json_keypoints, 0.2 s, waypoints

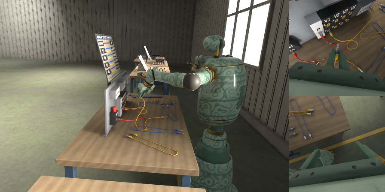R 387 -324 1068, 38 15 -91, 38 -93 1, 110. L 427 451 1045, 56 -16 -81, -27 -96 0, 13. Base. Camera -351 1580 1429, 53 -81 -27, -83 -56 4
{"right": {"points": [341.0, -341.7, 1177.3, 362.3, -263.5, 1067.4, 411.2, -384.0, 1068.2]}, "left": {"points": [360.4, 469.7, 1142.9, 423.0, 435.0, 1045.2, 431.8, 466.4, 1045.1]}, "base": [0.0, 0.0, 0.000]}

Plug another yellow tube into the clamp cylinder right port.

{"right": {"points": [342.1, -341.0, 1178.0, 363.1, -263.6, 1067.6, 410.6, -384.6, 1068.4]}, "left": {"points": [362.5, 475.0, 1155.2, 431.0, 457.4, 1057.7, 433.3, 477.3, 1057.8]}, "base": [0.1, -0.3, -0.001]}
